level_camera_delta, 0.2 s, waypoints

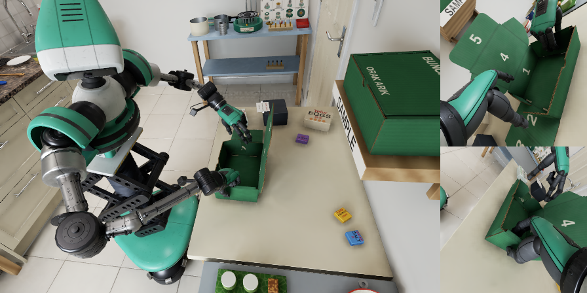R -51 738 540, 19 98 -1, 27 -4 96, 18, tips 16 31 123, 23 65 124, 6 64 125, -10 43 55, -22 42 51. L -1 669 757, 30 95 -7, -59 24 77, 96, tips 15 12 123, 24 -104 125, 7 -107 125, -10 -41 66, -22 -39 59. Base. Camera 784, -8 69 72, 99 11 0

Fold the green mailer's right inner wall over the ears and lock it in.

R499507500500500502485t500507498i500500500m500499500r501499502l500500500 L495501501495474508500t500500500i500498499m500500499r500500499l500500500 B500500500
